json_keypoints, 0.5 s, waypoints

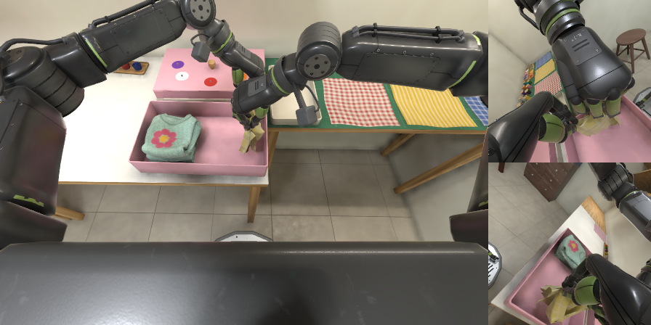R 401 -13 178, 14 0 -99, 2 100 0, 0, tips 14 39 125, 21 50 126, 4 50 127, -13 47 122, -28 49 110. L 490 -11 180, -7 1 -100, 1 100 1, 0, tips 14 -42 124, 23 -51 126, 4 -48 124, -13 -47 121, -27 -49 109. Base. Head 0 62. Camera 88 0 565, 47 0 -88, 0 -100 0
{"right": {"points": [384.5, -12.7, 297.3, 401.0, -22.8, 178.4, 401.4, -2.8, 178.5], "thumb": [14.1, 38.9, 125.4], "index": [21.4, 49.9, 125.5], "middle": [4.4, 50.2, 126.9], "ring": [-12.7, 47.0, 121.9], "little": [-27.7, 49.4, 109.6]}, "left": {"points": [497.9, -11.6, 299.9, 489.7, -0.7, 180.3, 489.5, -20.7, 180.1], "thumb": [14.4, -42.1, 124.2], "index": [23.4, -50.9, 125.8], "middle": [4.4, -47.6, 123.9], "ring": [-13.0, -46.5, 121.2], "little": [-27.4, -48.8, 108.9]}, "base": [0.0, 0.0, 0.000], "head": [-0.002, 1.080]}

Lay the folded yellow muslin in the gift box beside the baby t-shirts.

{"right": {"points": [383.8, -34.9, 249.5, 400.2, -47.5, 130.8, 400.6, -27.5, 130.4], "thumb": [17.3, 60.6, 117.6], "index": [19.6, 39.0, 121.2], "middle": [4.9, 41.3, 122.3]}, "left": {"points": [498.0, -32.8, 251.4, 489.3, -24.8, 131.6, 489.1, -44.8, 131.9], "thumb": [16.9, -59.5, 117.1], "index": [20.3, -38.8, 120.8], "middle": [4.6, -45.0, 122.5], "ring": [-13.0, -46.4, 121.2], "little": [-27.1, -49.2, 108.7]}}
